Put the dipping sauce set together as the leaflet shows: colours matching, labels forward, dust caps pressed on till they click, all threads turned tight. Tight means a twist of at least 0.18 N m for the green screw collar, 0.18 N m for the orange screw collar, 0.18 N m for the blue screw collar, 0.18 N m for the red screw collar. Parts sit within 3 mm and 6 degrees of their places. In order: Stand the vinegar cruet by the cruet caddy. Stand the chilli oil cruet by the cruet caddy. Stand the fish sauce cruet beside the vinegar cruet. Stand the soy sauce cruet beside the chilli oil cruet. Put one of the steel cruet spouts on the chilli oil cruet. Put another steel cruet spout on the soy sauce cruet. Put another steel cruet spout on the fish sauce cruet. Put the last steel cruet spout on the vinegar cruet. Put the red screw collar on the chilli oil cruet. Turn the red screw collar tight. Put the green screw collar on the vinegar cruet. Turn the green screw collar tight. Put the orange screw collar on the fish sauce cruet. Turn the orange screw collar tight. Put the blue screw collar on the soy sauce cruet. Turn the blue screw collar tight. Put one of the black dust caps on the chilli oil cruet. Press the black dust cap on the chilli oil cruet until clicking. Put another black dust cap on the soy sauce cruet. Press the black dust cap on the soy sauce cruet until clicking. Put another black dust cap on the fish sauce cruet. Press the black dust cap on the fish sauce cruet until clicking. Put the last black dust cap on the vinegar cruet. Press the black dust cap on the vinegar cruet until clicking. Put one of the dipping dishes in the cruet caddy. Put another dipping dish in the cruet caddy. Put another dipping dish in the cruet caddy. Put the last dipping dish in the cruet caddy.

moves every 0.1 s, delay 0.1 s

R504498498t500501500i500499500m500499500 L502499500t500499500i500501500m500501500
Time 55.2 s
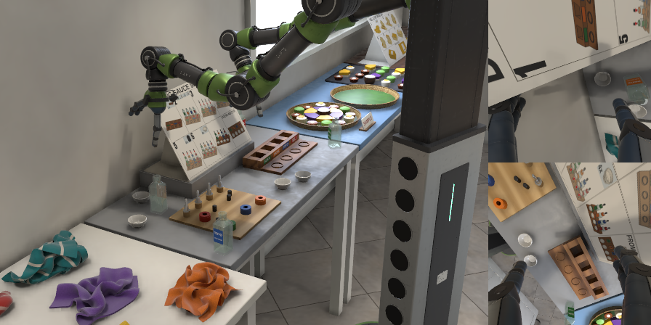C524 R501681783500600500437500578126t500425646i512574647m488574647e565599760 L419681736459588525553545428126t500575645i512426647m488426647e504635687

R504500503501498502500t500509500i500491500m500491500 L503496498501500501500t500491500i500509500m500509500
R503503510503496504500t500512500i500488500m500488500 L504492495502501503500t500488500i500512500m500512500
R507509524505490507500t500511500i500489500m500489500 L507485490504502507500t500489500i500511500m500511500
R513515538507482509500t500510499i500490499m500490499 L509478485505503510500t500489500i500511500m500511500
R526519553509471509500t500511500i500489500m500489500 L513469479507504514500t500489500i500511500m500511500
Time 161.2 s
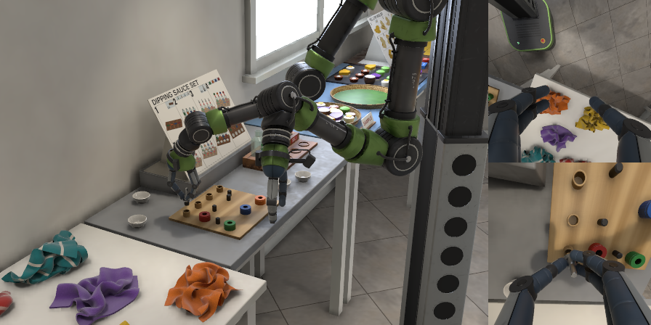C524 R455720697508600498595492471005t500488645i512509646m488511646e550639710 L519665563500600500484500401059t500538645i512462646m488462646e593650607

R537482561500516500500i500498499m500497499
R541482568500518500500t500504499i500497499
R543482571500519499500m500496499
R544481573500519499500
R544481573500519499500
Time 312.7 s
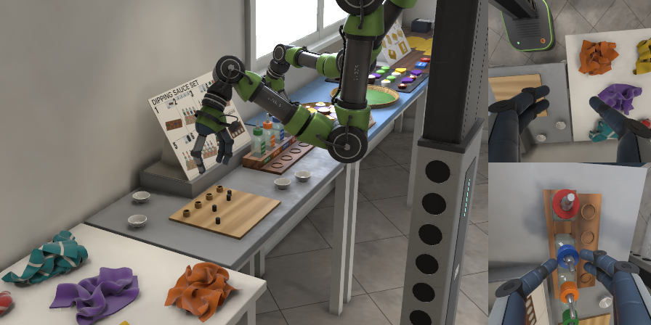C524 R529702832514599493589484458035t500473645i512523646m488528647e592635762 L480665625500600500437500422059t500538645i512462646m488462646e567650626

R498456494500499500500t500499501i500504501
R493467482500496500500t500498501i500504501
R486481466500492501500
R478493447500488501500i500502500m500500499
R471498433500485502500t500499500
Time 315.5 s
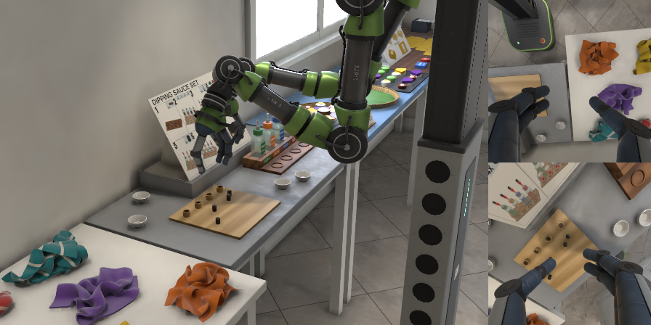C524 R486690728505600502594495535040t500471645i512528646m488528646e585642726 L480665625500600500437500422059t500538645i512462646m488462646e567650626

hold
hold
R501500501
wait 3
R502501500 L502501500
R502506500e499506500 L502506500e499507500
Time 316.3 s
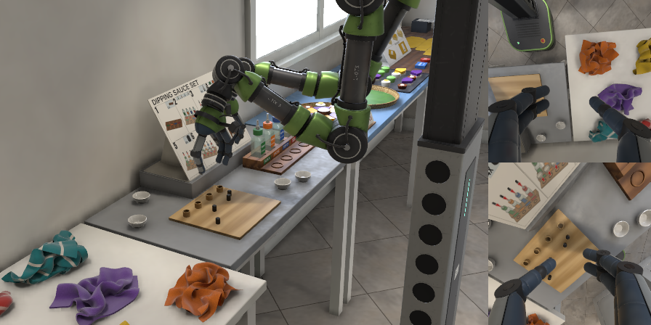C524 R486690729505600502594495535040t500471645i512528646m488528646e585642726 L480665625500600500437500422059t500538645i512462646m488462646e567650626

R502514500e499515500 L502514500e499515500
R501523500e498522500 L501523500e499523500
R501530500e499526500 L501530500e501526500
R501532500e499526500 L501532500e501527500
R501530500e499527500 L501530500e501527500
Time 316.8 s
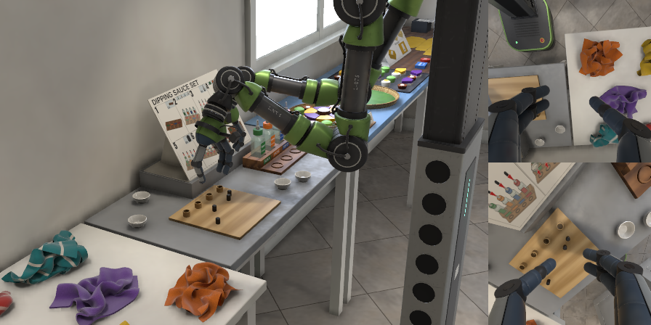C524 R486700729505600502594495535040t500471645i512528646m488528646e585650726 L480675625500600500437500422059t500538645i512462646m488462646e568658626

R502526500e499527500 L501526500e499527500
R502526500e499527500 L502526500e499527500
R502526500e499527501 L502526500e499527500
R501526500e498527501 L502526500e499527500
R501526500e498527501 L501526500e498527500
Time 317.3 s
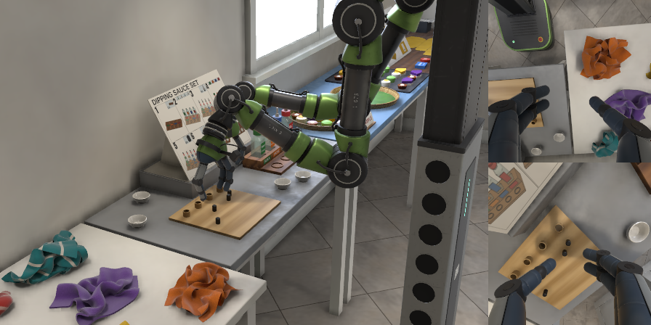C524 R486710729505600502594495535040t500471645i512528646m488528646e586659726 L480685624500600500437500422059t500538645i512462646m488462646e568667626

R501524500e498526501 L501524500e497527500
R501520500e498526501 L501519500e495527501
Re498518501 L501512500e496519501
hold
hold
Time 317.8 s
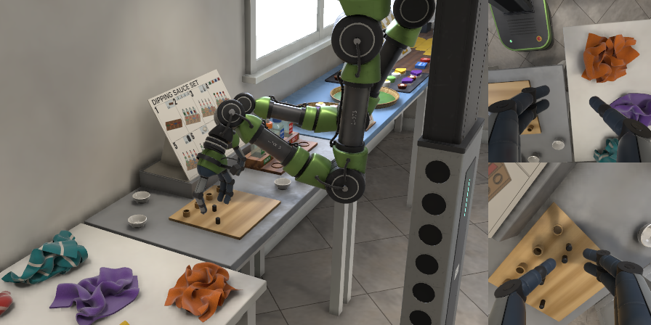C524 R486718729505600502594495535040t500471645i512528646m488528646e585670726 L480693624500600500437500422059t500538645i512462646m488462646e567678626

hold
R502504500t500502500i500498500m500498500
R502508500t500505500i500495500m500490500
R502516500
R501520500t500505500i500495500m500495500 L501499501
R501520500t500505500i500496500m500497500
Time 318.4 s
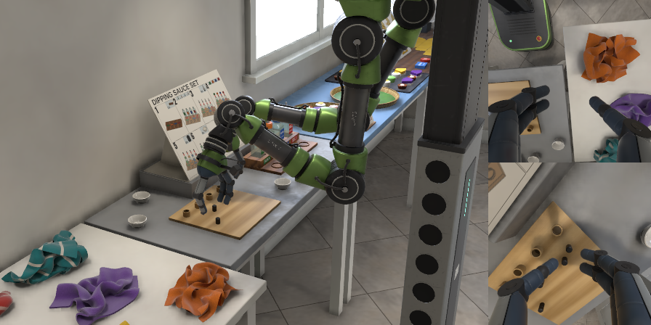C524 R486722729505600502594495535030t500475645i512524646m488521646e586670726 L480694624500600500437500422059t500538645i512462646m488462646e567678626

R501516500t500505500i500496500
Rt500502500i500499500m500498500
Rt500508497i500494498m500492498
Rt500502500i500499500m500498500
Rt500507498i500494499m500495499
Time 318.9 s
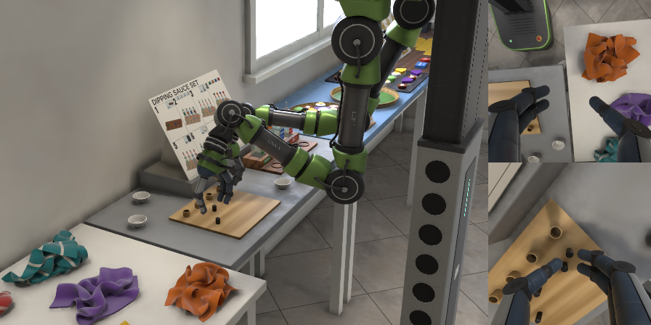C524 R486727729505600502594495535018t500482644i512519646m488516646e586671726 L480693625500600500437500422059t500538645i512462646m488462646e567678626

Rt500497501i500501501m500503501
Rt500497501
Ri500502501
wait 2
R501504499500499500500
R500509499
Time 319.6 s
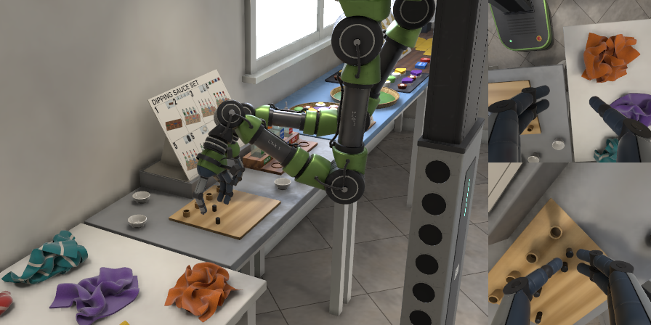C524 R486727729505600502593495535020t500481645i512519647m488518646e586671726 L480693625500600500437500422059t500538645i512462646m488462646e567678626

R500516499
R501520499
R502520499
R502516500500500500500
R501510500
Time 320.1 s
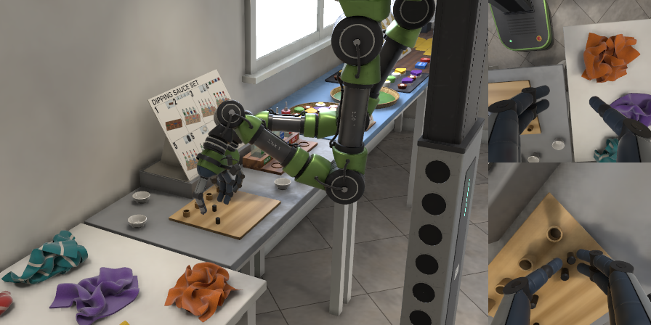C524 R486734728505600502593495536020t500481645i512519647m488518646e585670726 L480694625500600500437500422059t500538645i512462646m488462646e567678626

hold
hold
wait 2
Rt500505500i500495500m500495500
hold
Ri500495500m500495500
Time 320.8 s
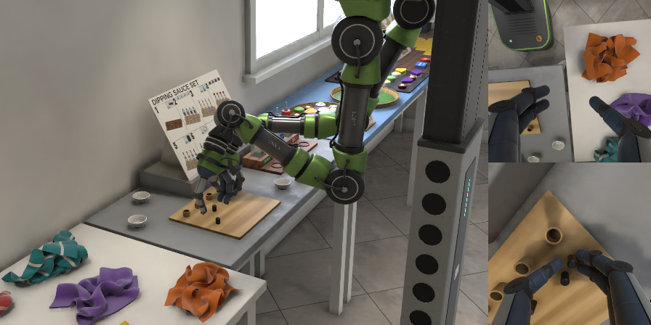C524 R486736728505600502593494536017t500483645i512517647m488516647e585670726 L480694625500600500437500422059t500538645i512462646m488462646e567678626

Rt500501500i500499500m500499500
Rt500503499i500497499m500498499
Rt500501500i500499500m500499500
Rt500503499i500498499m500498499
R501498500
R501493500t500499500i500501500m500501500
R502485501t500501500i500499500m500499500
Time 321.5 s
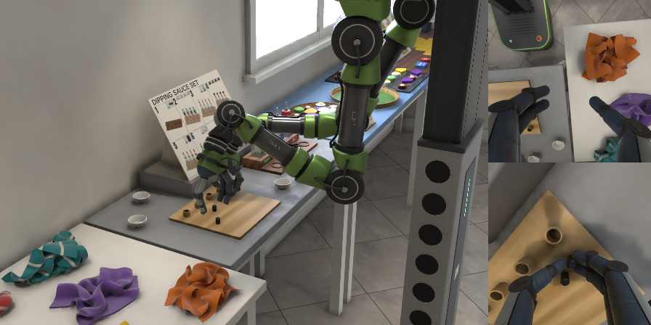C524 R486735728505600502593495536008t500488645i512512646m488512646e585670726 L480694625500600500437500422059t500538645i512462646m488462646e567678626

R504474503500501500500
R508465509500502500500
R518463522500506500500
R529464537500509500500t500502500i500498500
R540466550500513499500m500499500
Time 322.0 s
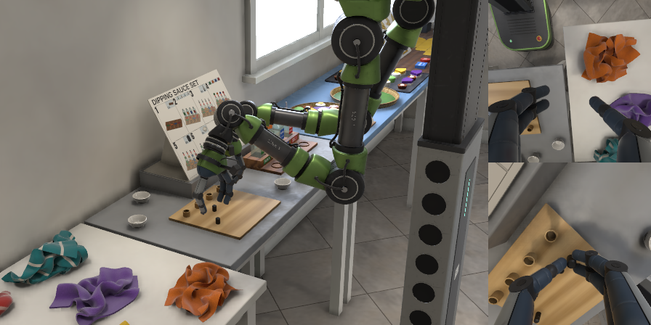C524 R490723734505600502595495531007t500488645i512512646m488512646e590672727 L480694625500600500437500422059t500538645i512462646m488462646e567678626

R547465559500515499500m500498500
R550464564500517499500t500502499
R551464566500517500500
R549464567500517500500
R548466569501517499500t500501500
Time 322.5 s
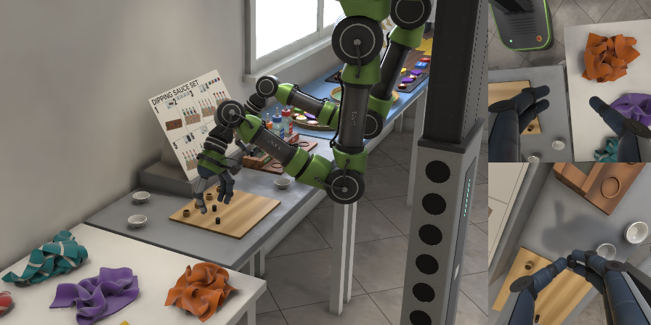C524 R508708760505600500600496508006t500488645i512512646m488511646e601675731 L480693625500600500437500422059t500538645i512462646m488462646e567678626

R545468572501517499500m500499500
R542471575501518499500i500499500
R538473578500518499500t500501500
R535475580500518499500
R531478583500518499500t500500499
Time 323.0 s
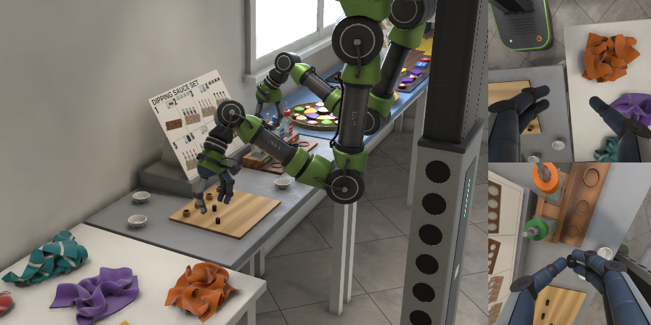C524 R523697788505600499599495486007t500488645i512512647m488511647e602675737 L480693625500600500437500422059t500538645i512462646m488462646e567678626

R528481585501517499500
R524484586501517499500
R522485586501517500500t500500501
R520486585501517500500t500502500m500498499
R519487582501517500500t500503499i500498499
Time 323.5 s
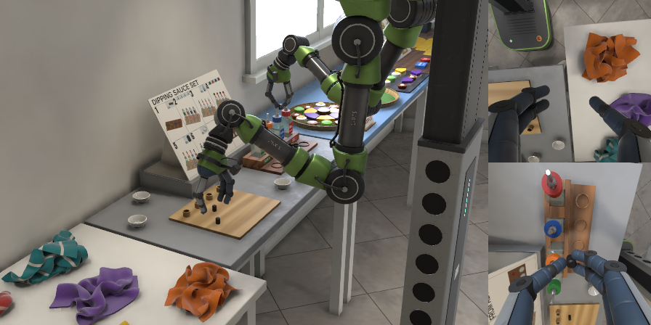C524 R532690823505600497592494462007t500487645i512511647m488511647e596669754 L480693625500600500437500422059t500538645i512462646m488462646e567678626

R517491571501515500500t500503499
R514497557501512500500t500502500
R509506536t500501500i500499500m500499500
R505511519501504500500
R502510506i500500501
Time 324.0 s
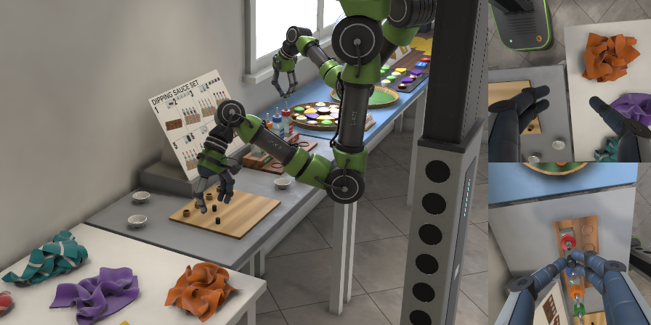C524 R538689849505600496584494446006t500488646i512511646m488511647e593659771 L480693625500600500437500422059t500538645i512462646m488462646e567678626

R500505501t500501500i500499500
hold
R500500499501500500500i500499499m500499500
hold
hold
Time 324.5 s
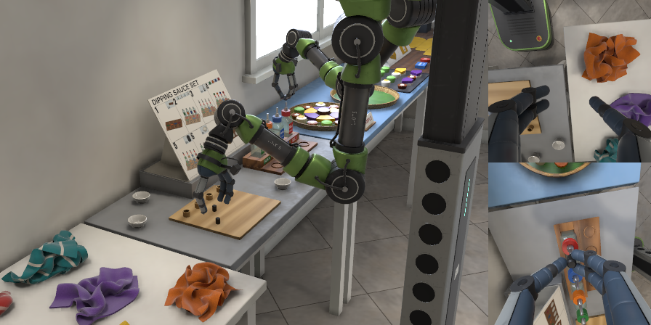C524 R538691850505600497584494445006t500488646i512511647m488511647e593659771 L480693625500600500437500422059t500538645i512462646m488462646e567678626

hold
Rt500500499
hold
R500499498
Rt500501500
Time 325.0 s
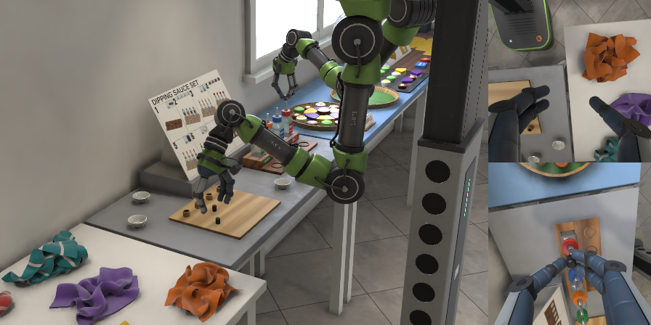C524 R538691850505600497584494445007t500487645i512511646m488511647e593659771 L480693625500600500437500422059t500538645i512462646m488462646e567678626

hold
hold
hold
R502498499498500500500
R503499499496500500500
